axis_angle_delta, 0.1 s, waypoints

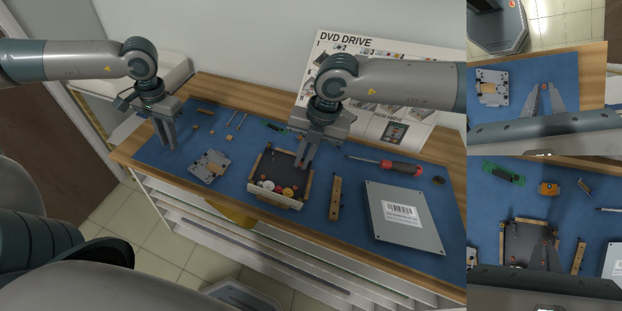R 530 -8 51, 0 0 -100, -1 -100 0, 10. L 452 384 49, 0 0 -100, 1 100 0, 24. Camera 126 32 510, 59 25 -77, 39 -92 0

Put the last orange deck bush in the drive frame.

right position: 0.0 -0.1 0.0; rotation: 0.12 -0.28 -0.95 0.3; gripper: 0.0
left position: 0.1 -0.1 0.0; rotation: 0.07 1.00 0.02 0.1
